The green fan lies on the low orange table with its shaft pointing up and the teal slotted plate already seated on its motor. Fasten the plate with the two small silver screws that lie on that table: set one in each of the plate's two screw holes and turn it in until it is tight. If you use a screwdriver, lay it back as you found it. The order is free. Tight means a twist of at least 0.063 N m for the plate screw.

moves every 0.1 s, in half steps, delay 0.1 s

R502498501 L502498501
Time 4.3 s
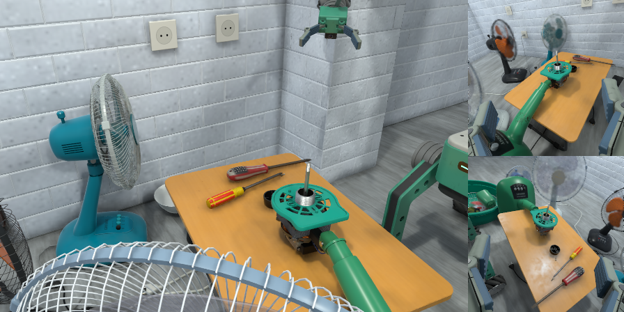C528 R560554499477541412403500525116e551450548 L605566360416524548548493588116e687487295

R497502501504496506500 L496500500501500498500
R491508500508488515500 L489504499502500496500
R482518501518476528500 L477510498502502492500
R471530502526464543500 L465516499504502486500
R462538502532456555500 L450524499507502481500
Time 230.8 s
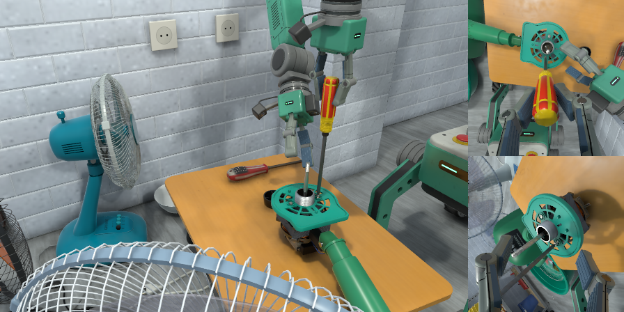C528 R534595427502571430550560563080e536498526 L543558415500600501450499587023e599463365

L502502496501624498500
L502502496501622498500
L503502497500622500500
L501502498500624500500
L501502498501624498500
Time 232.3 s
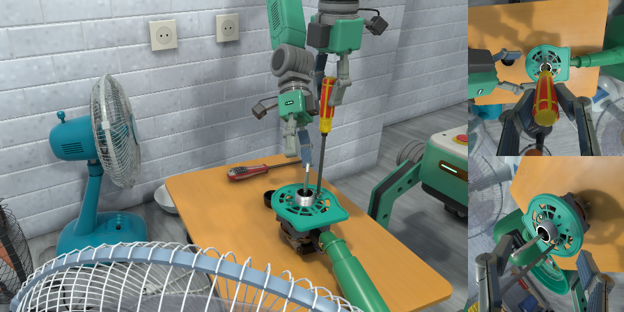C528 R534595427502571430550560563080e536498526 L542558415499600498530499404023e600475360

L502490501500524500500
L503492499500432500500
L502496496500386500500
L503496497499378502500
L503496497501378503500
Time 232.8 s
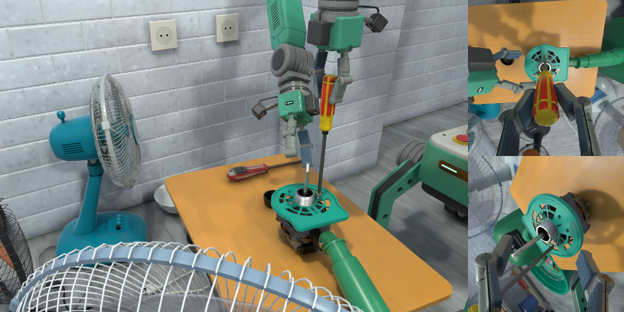C528 R534595426502571430550560563080e536498526 L542557415500600497570498428023e599473361

L503496499502378501500
L503496497502378501500
L503496497500378500500e497488512
L504496500500378500500
L504496500500378500500
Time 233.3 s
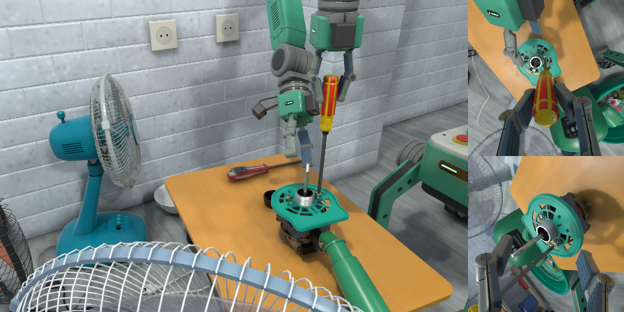C528 R534595427502571430550560563080e536498526 L542557415502600499595499531023e599470362

L504496500499378502500
L504496500499378502500
L504496502499378502500
L504496502502378501500
L504496502502378501500
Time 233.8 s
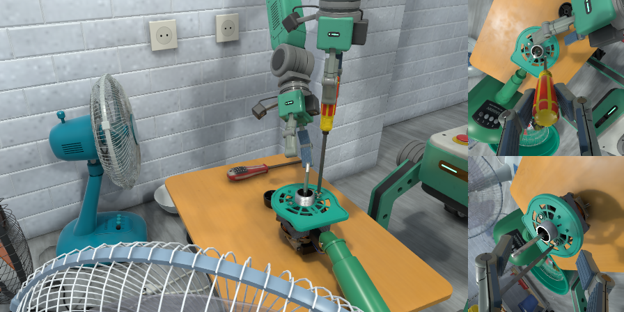C528 R534595427502571430550560563080e536498526 L543557415501600501514499599023e599466363

L504496502500376500500
L503496503500376500500e498480519
L501496503499378502500
L499496502499378502500
L502498501500378500500
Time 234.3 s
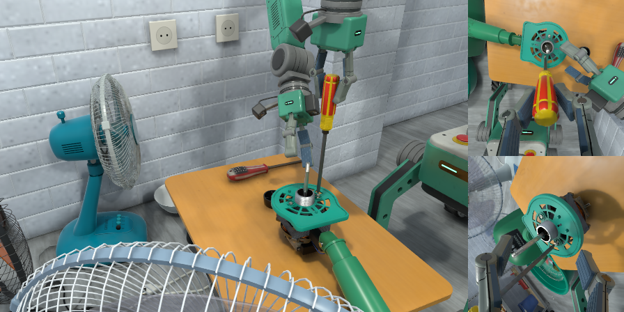C528 R534595426502571430550560563080e536498526 L543557416500600501417499556023e599460367

L500496500502376501500
L502496501500386500500
L500496500500428500500
L500496500500472500500
L501496498
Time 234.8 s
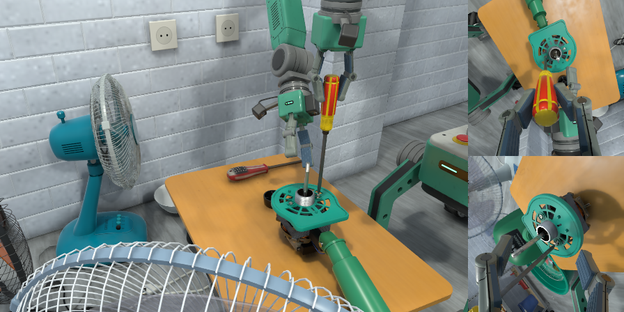C528 R534595427502571430550560563080e536498526 L542557416499600501402499481023e599456371

hold
hold
L502502501
L502506501499508502500
L504504500499550502500e497514497
L505500498500594500500
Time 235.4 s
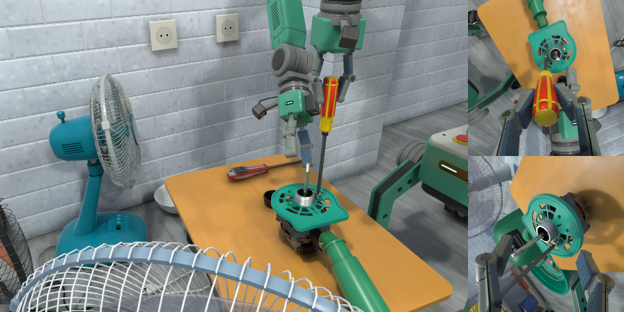C528 R534595427502571430550560563080e536498526 L542558416499600500401499487023e599457371

L503502497500618500500
L503502497501622498500
L503502497501622498500
L504502495501622498500
L504502495501624498500
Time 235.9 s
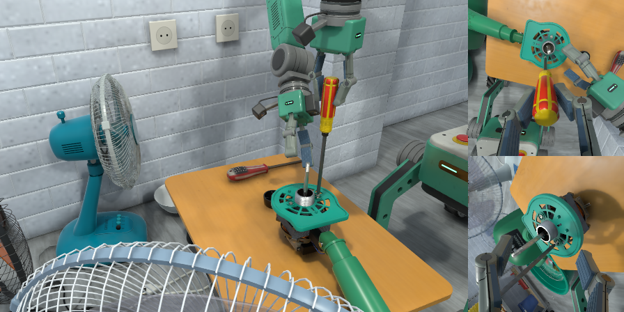C528 R534595427502571430550560563080e536498526 L543558416500600501441500580023e599464365

L502502494501624498500
L502502496500624500500e498526495
L502502496500622500500
L501502498500622500500
L501502498501624498500
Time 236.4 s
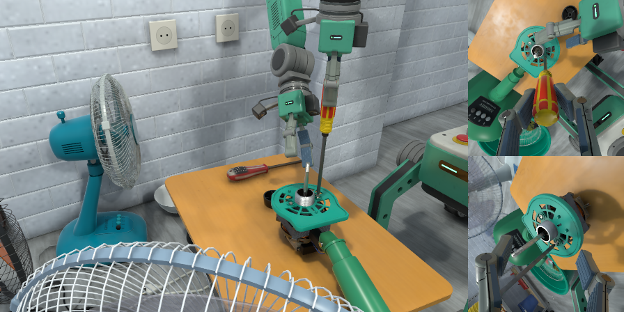C528 R534595427502571430550560563080e536498526 L542558415501600500556499583023e599469363

L501502498500624500500
L501502498500624500500
L500502500500624500500
L500502500498624499500
L500502500498622499500
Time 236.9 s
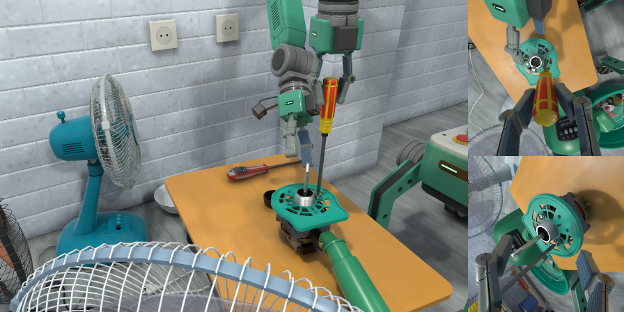C528 R534595426502571430550560563080e536498526 L542558415501600498600499496023e599473362

L502502501500622500500
L502502501500624500500
L501502503500624500500
L501502503500624500500
L504500502500614500500
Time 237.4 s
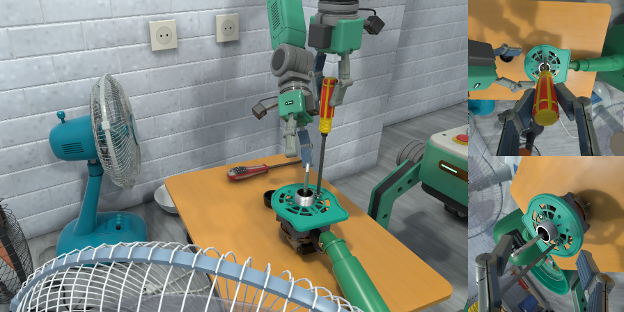C528 R534595427502571430550560563080e536498526 L541558415499600498540498408023e600475361

L504496500500574500500
L503490499500520500500
L501488498500456500500
L501492498500406500500
Re499498497 L503496499500382500500e496490514
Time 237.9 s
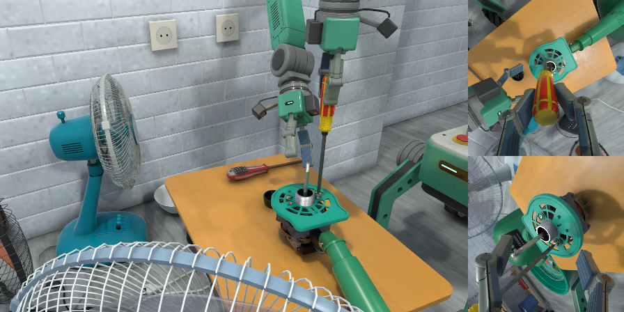C528 R534595426502571430550560563080e536498526 L541557415499600498531498405023e600475360

L503496497500378500500
L503496497499378502500
L502496496499376502500
L503496497502378501500
L505496498502378501500
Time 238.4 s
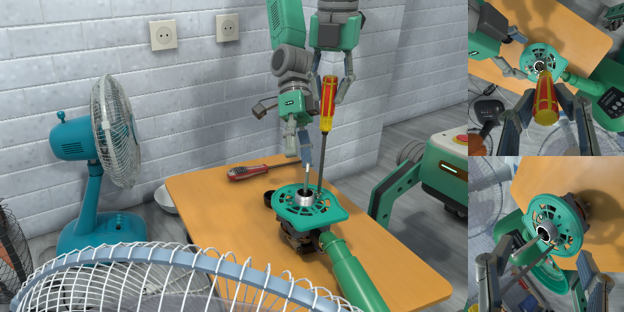C528 R534595426502571430550560563080e536498526 L542557415501600498597499476023e599472362

L505496498500378500500
L504496500499376502500
L504496502499378502500
L506496501500378500500
L504496500500378500500e501484509
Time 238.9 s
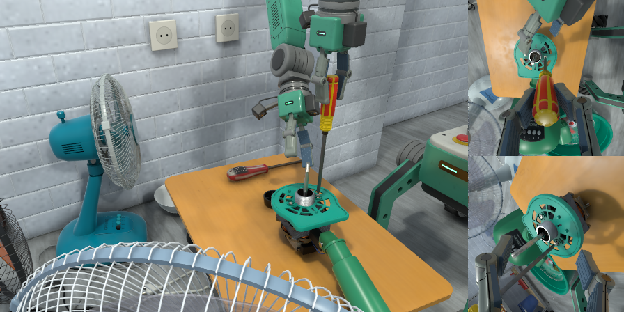C528 R534595426502571430550560563080e536498526 L542557415502600499564499577023e599469362

L504496502501378503500
L503496503499376502500
L504496502500376500500
L502496501500378500500
L502498501500378500500e500478522
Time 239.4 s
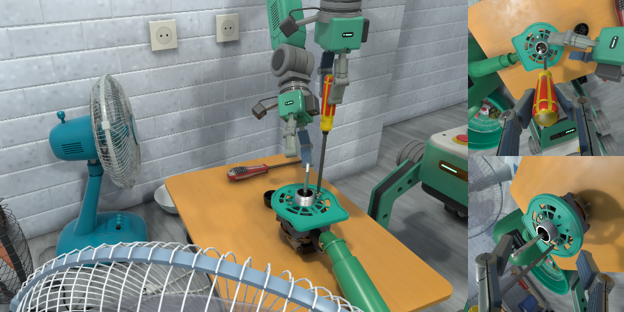C528 R534595427502571430550560563080e536498526 L543557415501600501449500586023e599463365

L501496503499378502500
L501496503499378502500
L499496502501378503500
L498496499502386501500
L500496500500426500500
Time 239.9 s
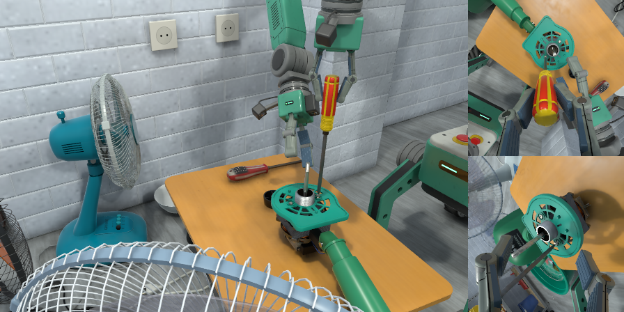C528 R534595427502571430550560563080e536498526 L542557416498600501400498503023e599456371

hold
hold
L503498499500500500500
hold
hold
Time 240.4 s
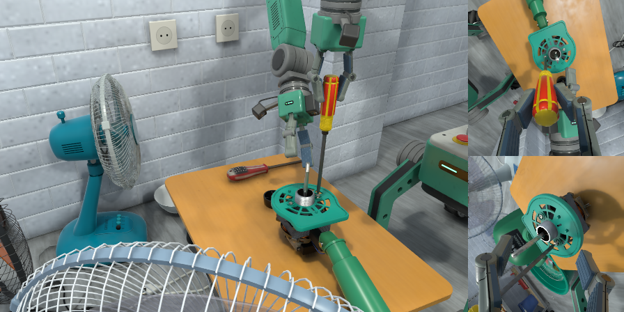C528 R534595427502571430550560563080e536498526 L542557416499600500402499481023e599456372

L503500499
L504504500502508501500
L504504500500550500500
L505500498500594500500
L503502497500618500500
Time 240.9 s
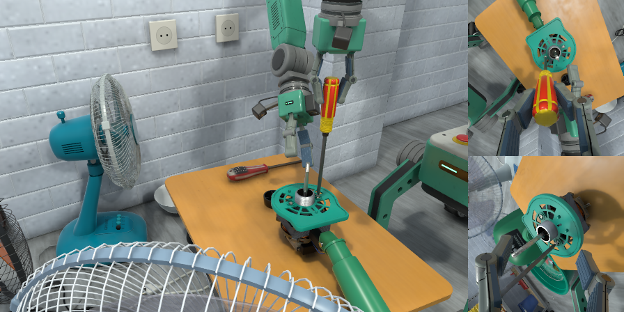C528 R534595427502571430550560563080e536498526 L543558416499600501401499515023e599458370

L503502497501622498500
L502502496501624498500
L503502497501624498500
L503502497501624498500
L502502496501624498500e499528493
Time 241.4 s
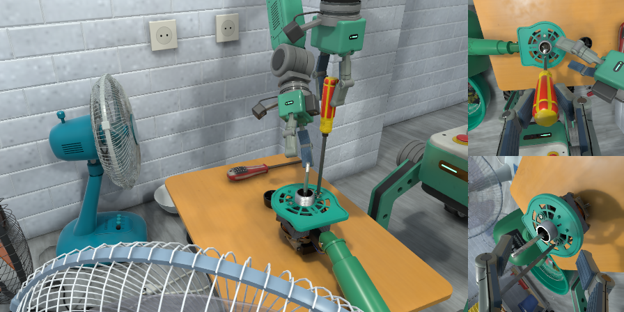C528 R534595427502571430550560563080e536498526 L543558415501600500471500596023e599465365

L502502496501624498500
L502502496501624498500
L502502496501624498500
L501502498501624498500
L501502498500624500500
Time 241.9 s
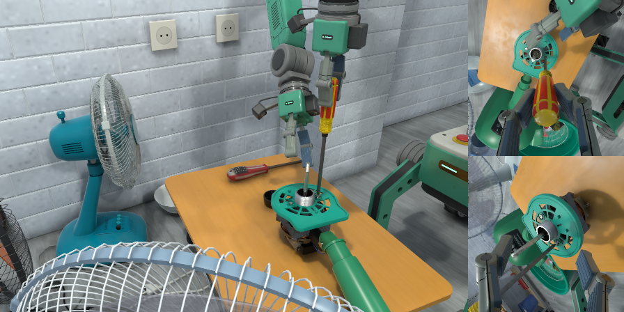C528 R534595426502571430550560563080e536498526 L542558415502600499580499560023e599470363

L502502501500624500500
L502502501500624500500
L502502501500624500500
L500502500501624498500
L500502500501624498500
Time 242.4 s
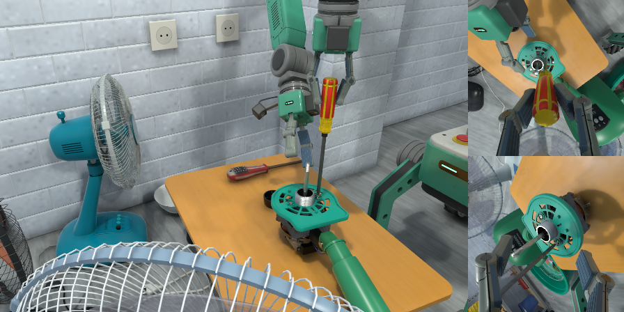C528 R534595427502571430550560563080e536498526 L542558415500600498593499464023e599473361

L502502501500624500500
L504502502500624500500
L504502502500624500500
L502500501500616500500
L502496501500574500500
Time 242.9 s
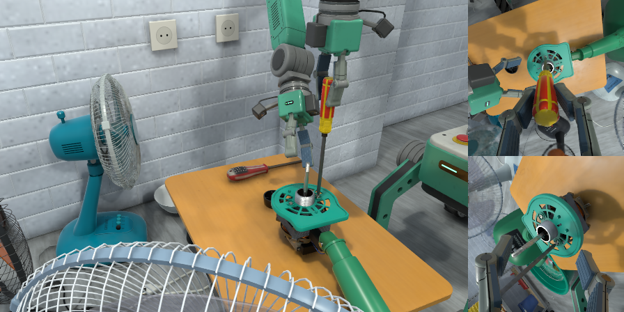C528 R534595427502571430550560563080e536498526 L542558415498600499510499401023e600476360

L502490501500522500500
L503488499500456500500
Re499498497 L501490498500406500500e497488512
L501496498500382500500
L503496497499378502500
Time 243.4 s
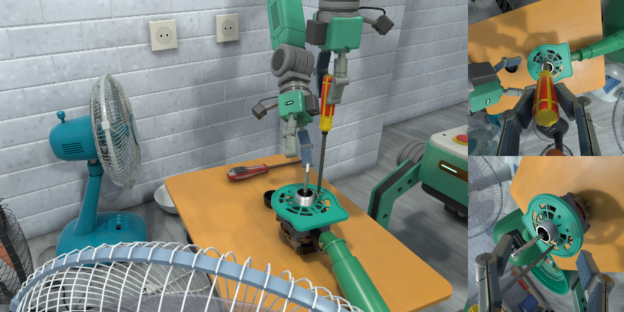C528 R534595427502571430550560563080e536498526 L542557415500600498552498414023e599473361

L503496497499378502500
L503496497500378500500
L503498497502378501500
L503496497501378503500
L505496498500378500500
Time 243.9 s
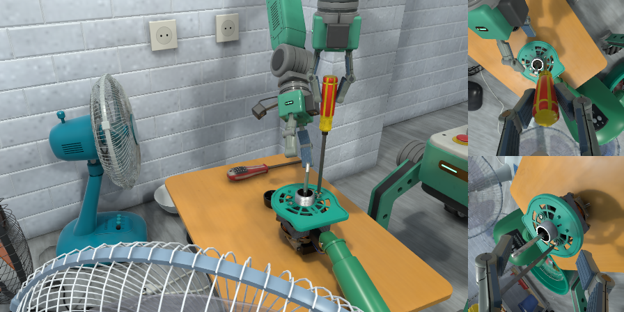C528 R534595426502571430550560563080e536498526 L542557415501600498600499509023e599471362

L504496500500378500500
L504496502500378500500
L504496502499378502500e501484509
L504496500499376502500
L504496502501376503500
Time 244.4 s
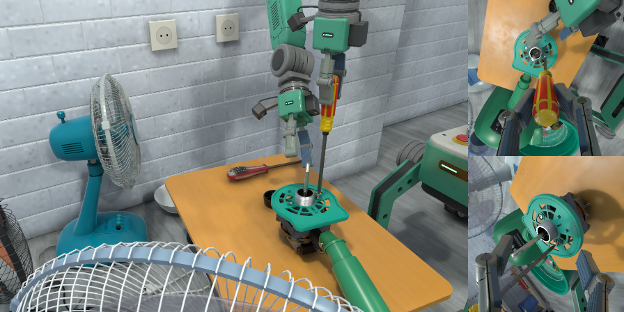C528 R534595427502571430550560563080e536498526 L542557415502600500535500594023e599467363

L504496502502378501500
L504496502500378500500
L502496501500378500500e498480519
L502498501500376500500
L501496503499376502500
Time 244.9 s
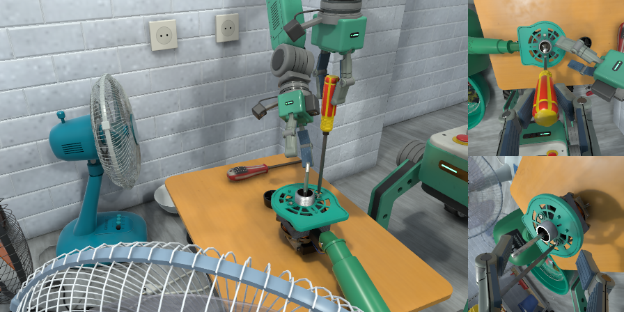C528 R534595427502571430550560563080e536498526 L543557415500600501431499572023e599461366

L501496503499378502500
L499496502499378502500
L500496500502386501500
L500496500502428501500
L503496499500472500500
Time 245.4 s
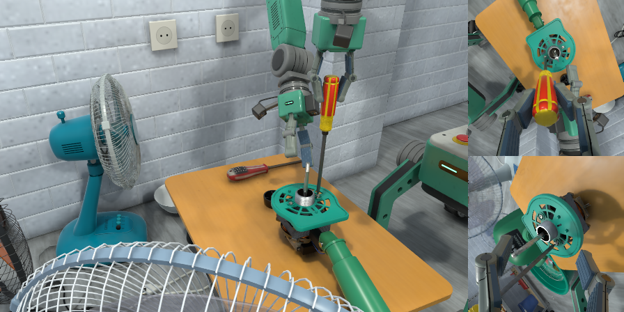C528 R534595427502571430550560563080e536498526 L542557416498600501401499484023e599456371

hold
hold
L502502501
L502506501500508500500
L503504499500550500500
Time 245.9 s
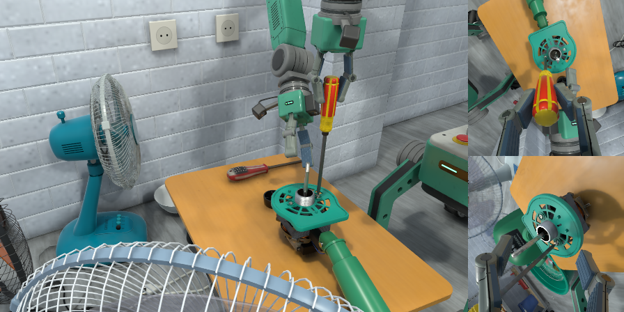C528 R534595427502571430550560563080e536498526 L542558416499600500401499483023e599457372

L505500498500594500500
L505502498500618500500
L503502497500624500500e497528486
L503502497501624498500
L503502497500622500500
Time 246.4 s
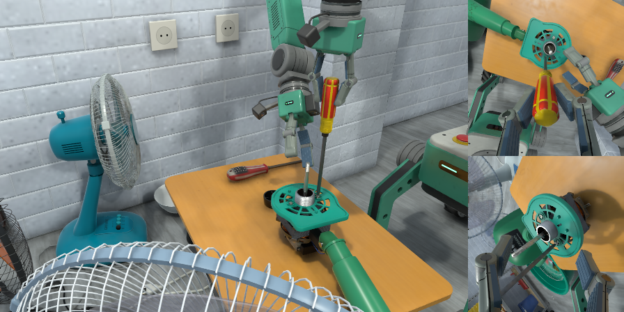C528 R534595426502571430550560563080e536498526 L543558415500600501432499573023e599462367

L503502497500624500500
L502502496501624498500
L502502496501624498500
L502502496500624500500
L502502496500624500500
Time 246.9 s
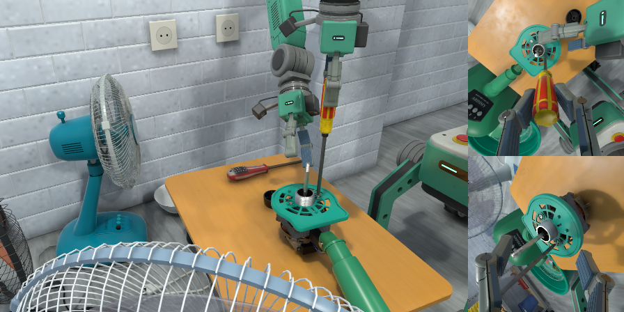C528 R534595427502571430550560563080e536498526 L542558415501600500537500593023e599468363

L501502498501622498500
L501502498500622500500
L500502500500624500500
L500502500500624500500
L500502500500624500500
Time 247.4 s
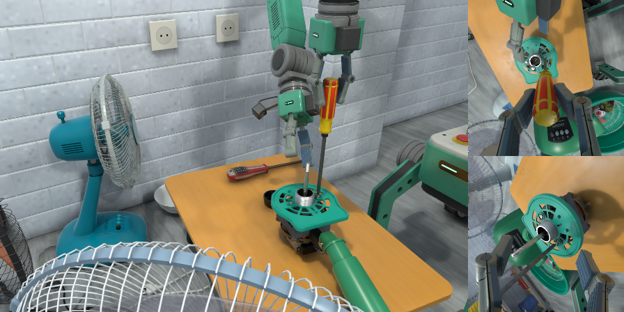C528 R534595427502571430550560563080e536498526 L542558415501600498600499508023e599472362

L502502501500624500500
L502502501500624500500
L501502503500624500500
L501502503500624500500
L502502501500624500500
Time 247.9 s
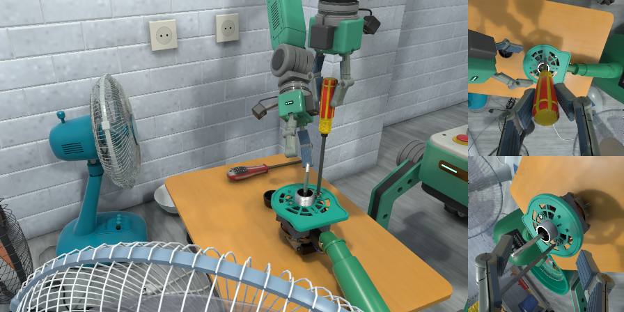C528 R534595427502571430550560563080e536498526 L541558415499600498550499414023e599475361

L504502502500616500500
L502496501500574500500
L502490501500520500500
L503488499500456500500
L503492499500406500500e496488509
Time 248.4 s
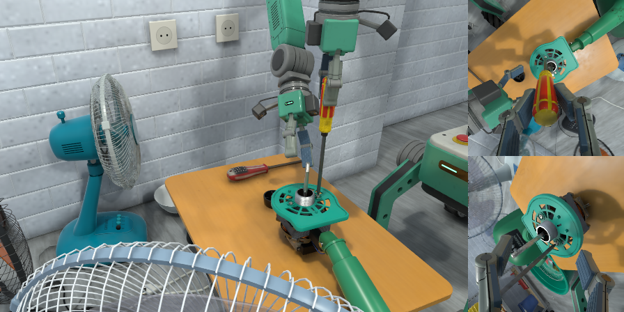C528 R534595426502571430550560563080e536498526 L542557415499600498512499401023e600475360

L501496498500382500500
L502496496499378502500
L503496497499378502500
L503496497502378501500
L503496497502378501500
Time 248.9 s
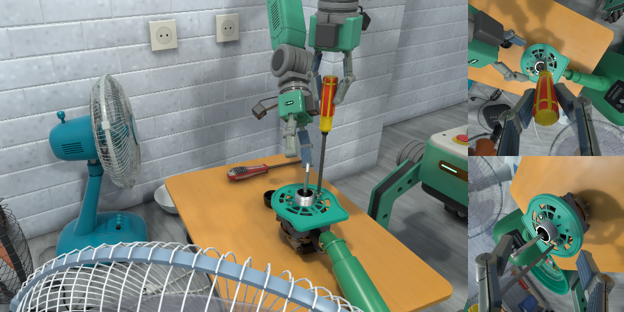C528 R534595427502571430550560563080e536498526 L542557415501600498594499465023e599472362

L505496498500376500500
L504496500499378502500
L504498500499378502500
L504496500500378500500e500484511
L504496500502378501500
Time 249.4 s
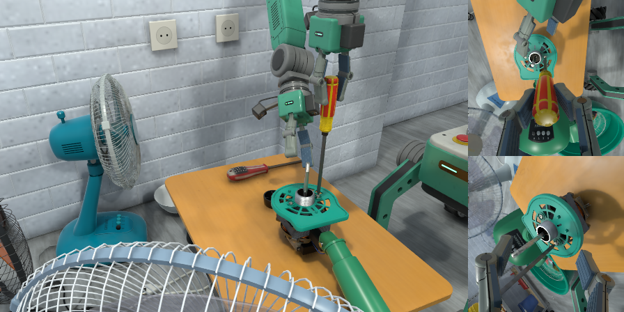C528 R534595426502571430550560563080e536498526 L542558415502600499572499569023e599469363

L504496502501378503500
L504496500500376500500
L504496502500376500500
L502496501500378500500
L503496503499378502500
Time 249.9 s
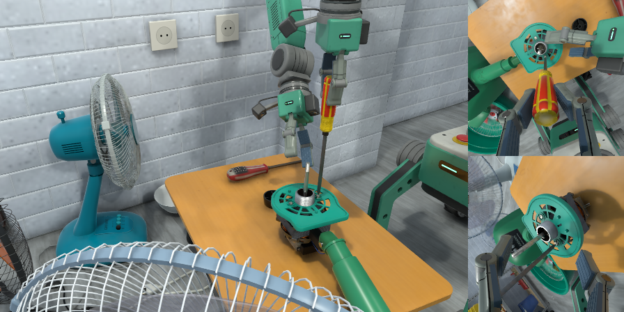C528 R534595426502571430550560563080e536498526 L543557415501600501469499595023e599464365

L503496503499378502500
L501496503500378500500
L500496500502376501500
L500496500500376500500e498480530
L502498501500386500500
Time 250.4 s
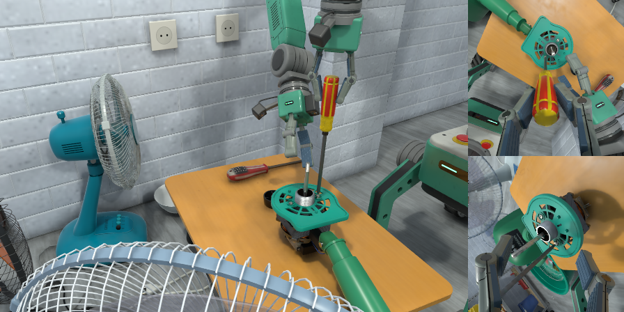C528 R534595426502572430550560563080e536498526 L543558416500600501401499513023e599458370

L500496500499428502500
L501496498499472502500
hold
hold
L504502502
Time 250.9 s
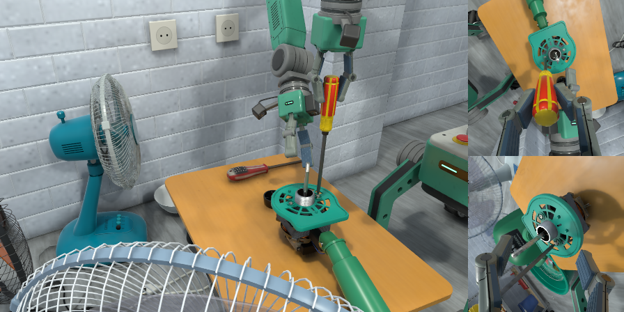C528 R534595427502571430550560563080e536498526 L542557416498600500402499481023e599456372

L504506500500508500500
L504506500500550500500
L503502497500594500500
L503502497500618500500
L503502497501624498500
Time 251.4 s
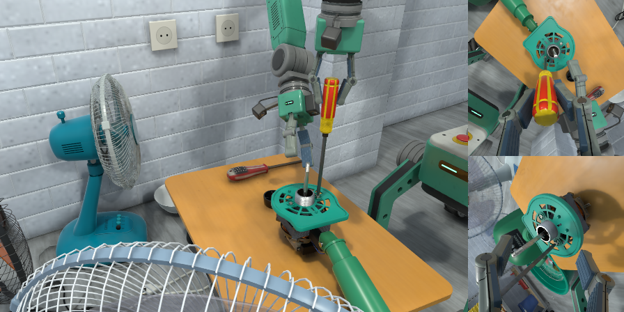C528 R534595426502571430550560563080e536498526 L543558416499600501407499536023e599460369

L503502497501624498500
L503502497501624498500
L503502497501624498500e498530490
L503502497501626498500
L502502496501626498500
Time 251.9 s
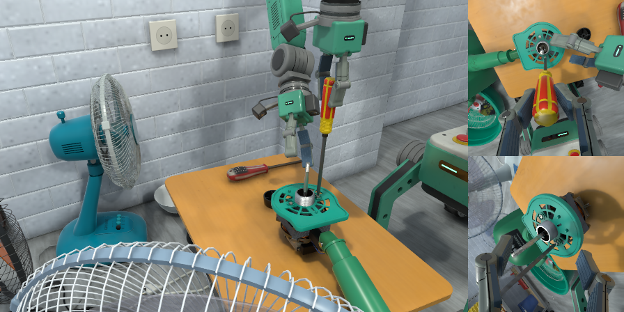C528 R534595427502571430550560563080e536498526 L543558415501600500492500600023e599466364

L502502496501624498500
L502502496501624498500
L501502498501624498500
L501502498501624498500
L502502501500624500500
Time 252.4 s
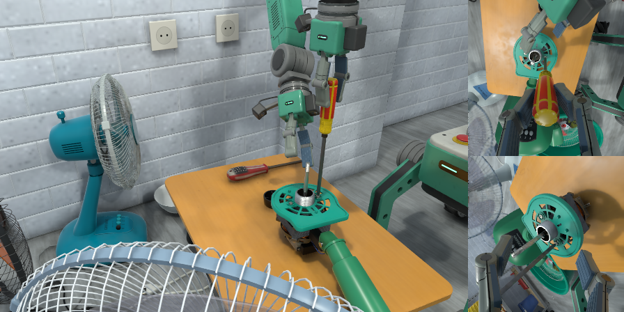C528 R534595426502571430550560563080e536498526 L542558415502600499586499551023e599471362

L502502501500626500500
L500502500498626499500
L500502500501624498500
L502502501500624500500
L502502501500624500500
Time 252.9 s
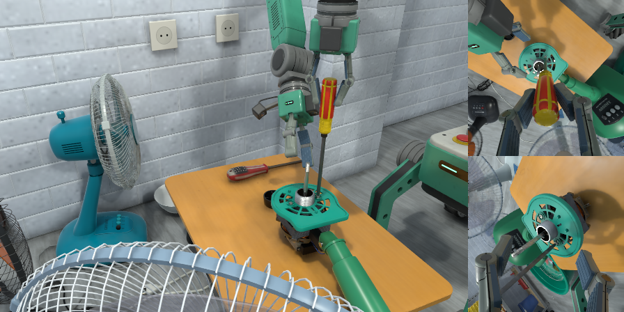C528 R534595426502571430550560563080e536498526 L542558415500600498583499444023e599474361

L502502501500624500500
L502502501500624500500
L504502502500616500500
L504496502500576500500
L503490499500522500500
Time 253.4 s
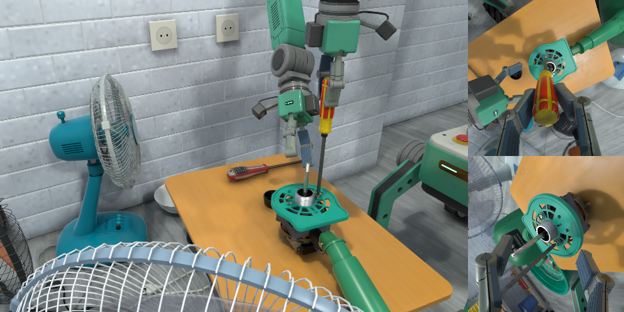C528 R534595426502571430550560563080e536498526 L542558416498600498499498400023e600476360

L501490498500456500500e497492507
L501492498500406500500e496490514
L503494499500382500500
L502496496499378502500
L503496497499378502500
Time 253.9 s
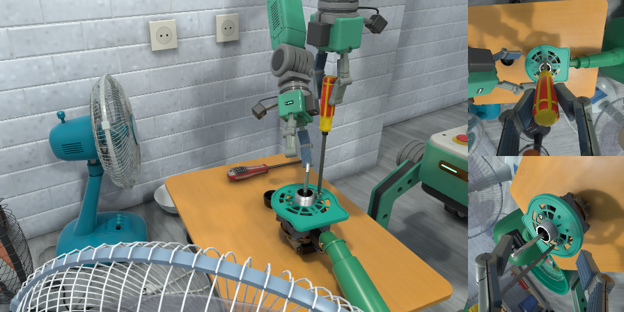C528 R534595427502571430550560563080e536498526 L542558415500600497570498428023e599473361

L503496497502378501500
L503496497502378501500
L503496497500378500500
L504496500499378502500
L506496501499378502500
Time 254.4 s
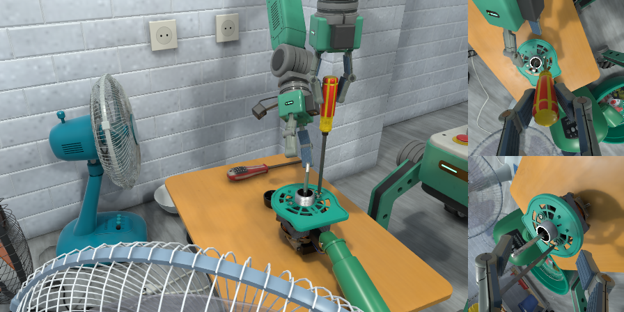C528 R534595426502571430550560563080e536498526 L542558415502600499591499541023e599471362

L504496500502378501500e499486506
L504496502502378501500
L504496502500376500500
L504496502500376500500
L502496501499378502500
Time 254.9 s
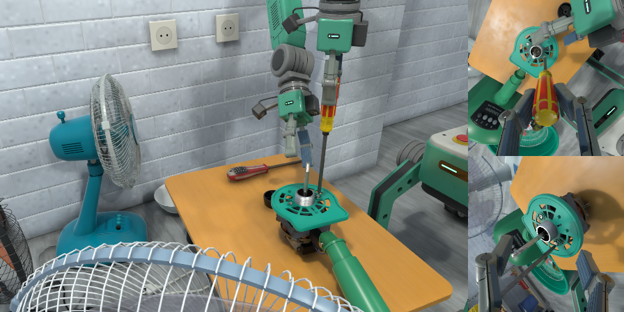C528 R534595426502571430550560563080e536498526 L543557415502600501513499599023e599466363

L504498500499378502500
L504496502500378500500
L504496502500378500500e500478522
L499496502500378500500
L499496502499378502500
